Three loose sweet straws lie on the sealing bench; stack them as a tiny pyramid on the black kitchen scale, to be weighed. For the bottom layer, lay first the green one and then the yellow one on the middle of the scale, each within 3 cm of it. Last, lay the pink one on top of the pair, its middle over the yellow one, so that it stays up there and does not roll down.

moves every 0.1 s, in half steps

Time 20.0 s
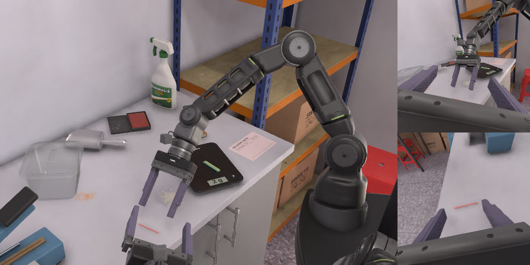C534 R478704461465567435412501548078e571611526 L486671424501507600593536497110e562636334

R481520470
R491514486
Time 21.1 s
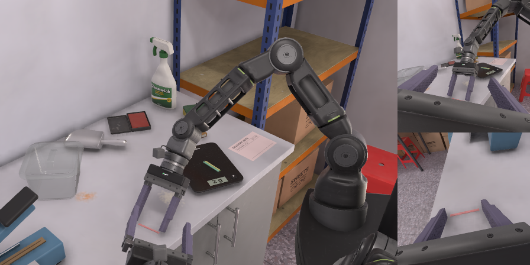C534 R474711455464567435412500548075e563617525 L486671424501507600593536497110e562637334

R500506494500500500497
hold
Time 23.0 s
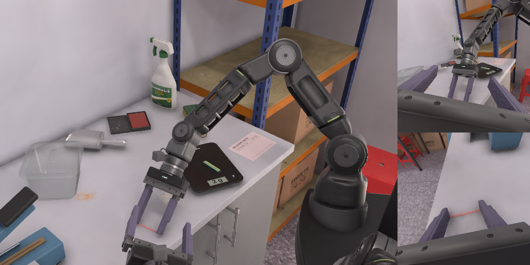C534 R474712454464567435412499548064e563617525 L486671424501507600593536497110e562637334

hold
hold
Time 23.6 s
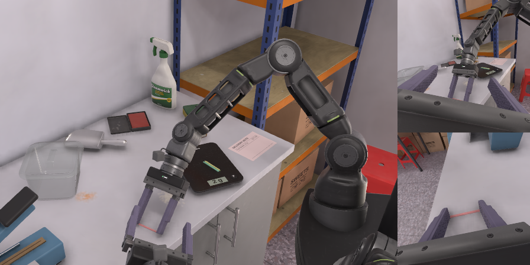C534 R474712454464567435412499548064e563617525 L486671424501507600593536497110e562637334

hold
hold
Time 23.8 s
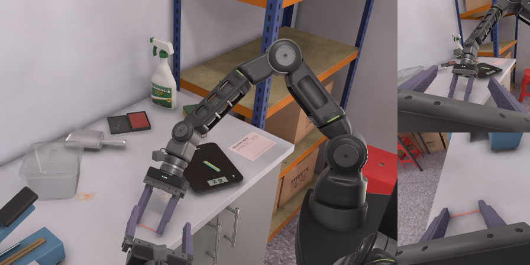C534 R474712454464567435412500548063e562617525 L486671424501507600593536497110e562637334

hold
R504488504
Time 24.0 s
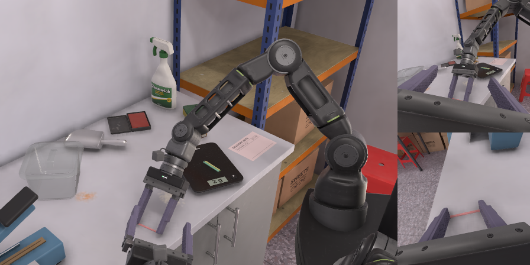C534 R474711454464567435412500548064e562617525 L486671424501507600593536497110e562637334

R510476510500502500500
R524466530500506500500
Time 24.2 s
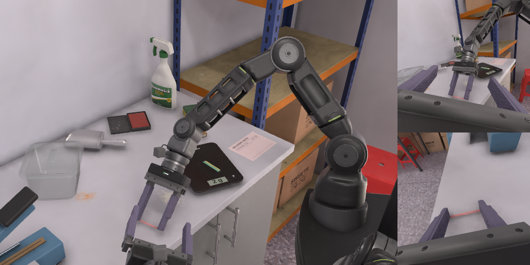C534 R475708456463567436413499549064e564616525 L486671424501507600593536497110e562637334

R537460551500508500500
R550462566500510500500
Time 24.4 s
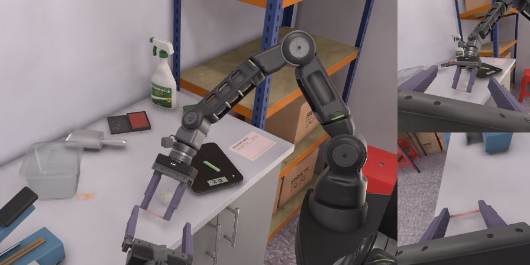C534 R479704463461567437415499552064e571611526 L486671424501507600593536497110e562637334

R557470576499512499500
R558478580499512499500
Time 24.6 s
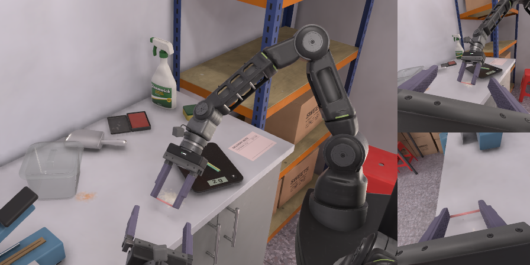C534 R486701471458567439418500557064e580607527 L486671424501507600593536497110e562637334

R560484582500512500500
R560488582500512500500
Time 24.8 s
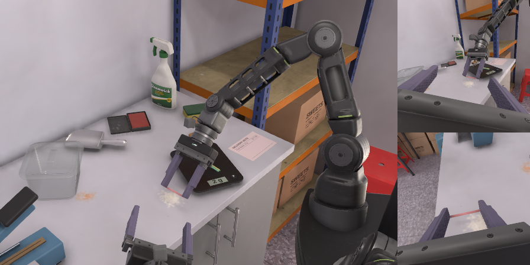C534 R492700480454567441420499561064e589604527 L486671424501507600593536497110e562637334

R561490583499512499500
R561492583499514499500
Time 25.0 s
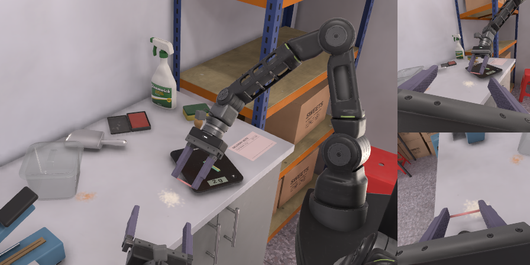C534 R499699489452567443424500565064e596601525 L486671424501507600593536497110e561637334

R561494583500514500500
R561496583500512500500
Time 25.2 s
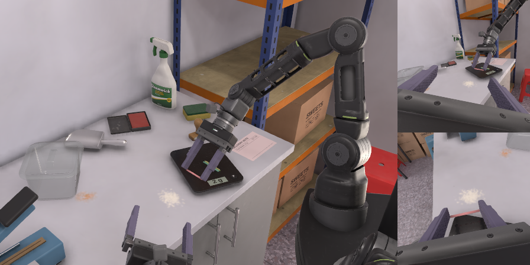C534 R505698498448567446427499569064e603599522 L486671424501507600593536497110e561637334

R561500583499512499500
R560504582500514497500
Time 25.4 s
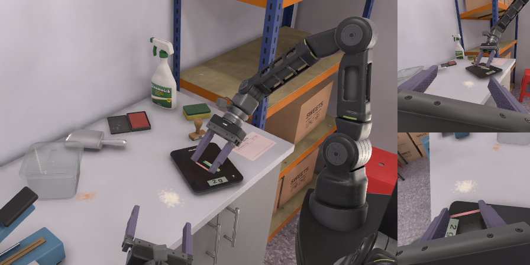C534 R512698507446567449431500572064e607597519 L486671424501507600593536497110e561637334

R554508579501514499500
R547512566500512500500
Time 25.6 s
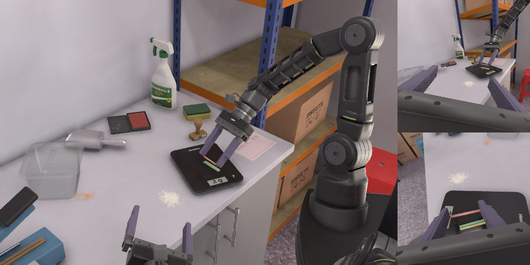C534 R517699516443567452435500576064e610597518 L486671424501507600593536497110e561637334

R537514554500508500500
R523514534500506500500
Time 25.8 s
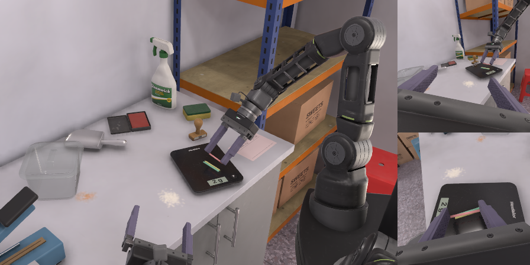C534 R521701521442567453437500578064e611597518 L486671424501507600593536497110e561637334

R510514516
R504508504
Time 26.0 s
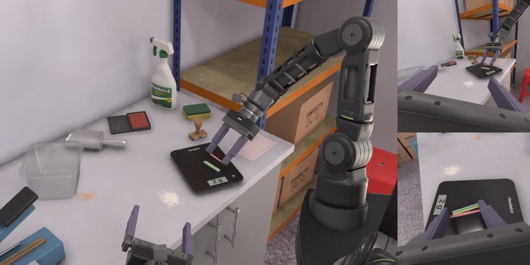C534 R521702522442567454438500578064e610597518 L486671424501507600593536497110e561637334

R503502503
hold
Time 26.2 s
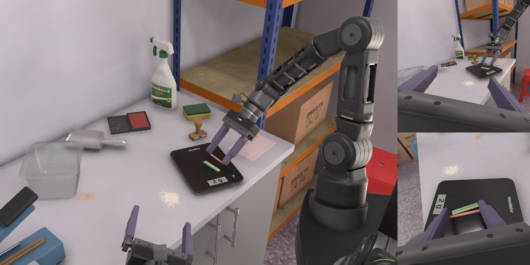C534 R521702522442567454438500578064e610597519 L486671424501507600593536497110e561637334

hold
R497502497500504500500
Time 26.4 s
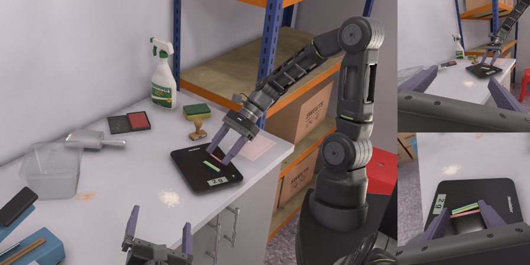C534 R521703522441567454438500579064e610597519 L486671424501507600593536497110e561637334

R494504494500508500500
R491506492500510500500
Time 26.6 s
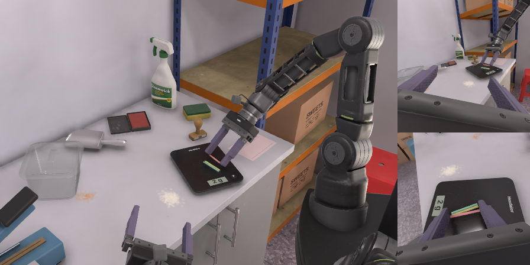C534 R520703521440567456441500581064e610597519 L486671424501507600593536497110e561637334

R489506492500512500500
R490506493500512500500
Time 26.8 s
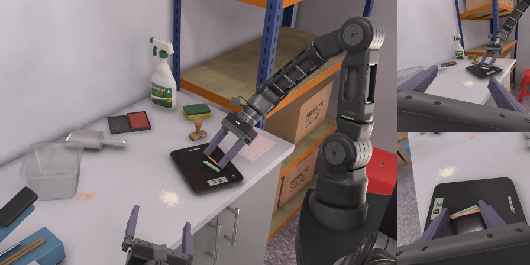C534 R519704520438567459445500583064e610597518 L486671424501507600593536497110e561637334

R494508494500508500500
R497506497500504500500
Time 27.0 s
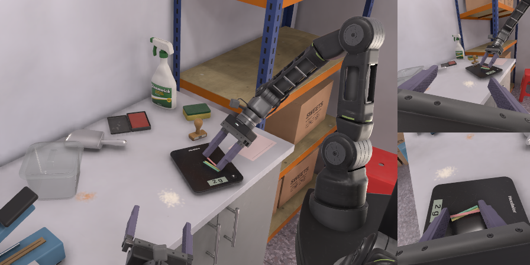C534 R518705520437567460447500585064e610597518 L486671424501507600593536497110e561637334

R499504499500502500500
R500502497
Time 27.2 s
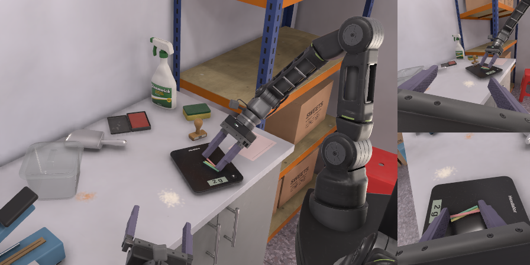C534 R518706520437567461447500585064e610597518 L486671424501507600593536497110e561637334

hold
hold
hold
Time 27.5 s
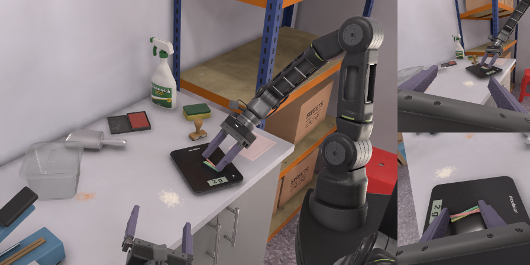C534 R517706519437567461447500585064e610597519 L486671424501507600593536497110e561637334

R501500501
R501502501500502500515
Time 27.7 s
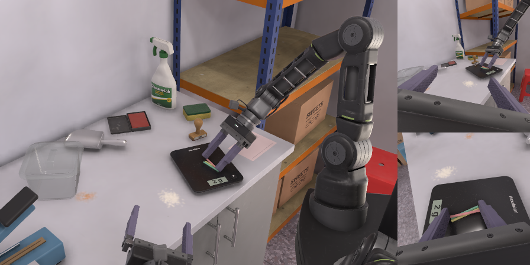C534 R517706519437567461447500585064e610597519 L486671424501507600593536497110e561637334

hold
hold
